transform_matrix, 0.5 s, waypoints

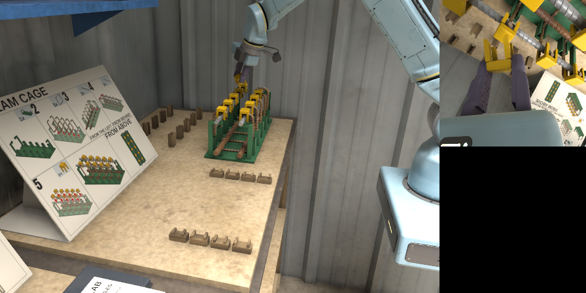R 603 -242 219, 30 -13 -94, -65 70 -30, 25. Base. Camera 376 880 468, 24 -89 -39, -97 -26 0
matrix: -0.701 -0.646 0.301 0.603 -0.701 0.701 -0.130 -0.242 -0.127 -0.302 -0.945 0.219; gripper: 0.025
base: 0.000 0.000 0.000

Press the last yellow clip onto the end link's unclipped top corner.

matrix: -0.856 -0.145 0.497 0.566 -0.178 0.984 -0.019 -0.373 -0.486 -0.105 -0.868 0.206; gripper: 0.000
